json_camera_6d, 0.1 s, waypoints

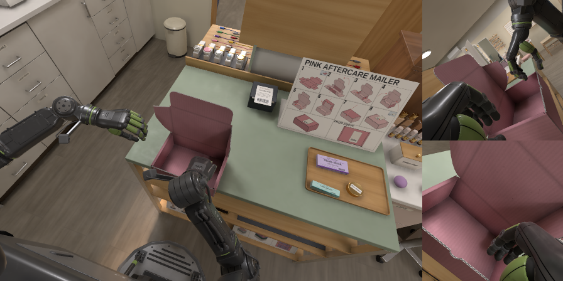R -47 123 663, -4 54 84, 26 -81 53, 41, tips 15 19 124, 22 75 126, 4 75 126, -13 76 121, -27 77 109. L -247 -10 701, 53 50 68, -84 22 49, 20, tips 15 -29 125, 21 -64 126, 4 -65 125, -13 -65 122, -28 -67 109. Base. Camera 1580, 5 -55 -83
{"right": {"position": [-0.047, 0.123, 0.663], "rotation": [-0.965, -0.238, 0.107, 0.258, -0.807, 0.531], "gripper": 0.041, "thumb": [0.015, 0.019, 0.124], "index": [0.022, 0.075, 0.126], "middle": [0.004, 0.075, 0.126], "ring": [-0.013, 0.076, 0.121], "little": [-0.027, 0.077, 0.109]}, "left": {"position": [-0.247, -0.010, 0.701], "rotation": [-0.096, 0.834, -0.543, -0.843, 0.222, 0.489], "gripper": 0.020, "thumb": [0.015, -0.029, 0.125], "index": [0.021, -0.064, 0.126], "middle": [0.004, -0.065, 0.125], "ring": [-0.013, -0.065, 0.122], "little": [-0.028, -0.067, 0.109]}, "base": [0.000, 0.000, 0.000]}

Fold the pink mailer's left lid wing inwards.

{"right": {"position": [-0.044, 0.124, 0.664], "rotation": [-0.965, -0.241, 0.107, 0.260, -0.803, 0.537], "gripper": 0.040, "thumb": [0.015, 0.018, 0.125], "index": [0.021, 0.075, 0.126], "middle": [0.004, 0.075, 0.126], "ring": [-0.013, 0.076, 0.121], "little": [-0.027, 0.077, 0.109]}, "left": {"position": [-0.245, -0.010, 0.701], "rotation": [-0.098, 0.834, -0.543, -0.845, 0.219, 0.489], "gripper": 0.020, "thumb": [0.015, -0.029, 0.125], "index": [0.021, -0.065, 0.126], "middle": [0.004, -0.064, 0.125], "ring": [-0.013, -0.065, 0.122], "little": [-0.027, -0.069, 0.109]}, "base": [0.000, 0.000, -0.001]}
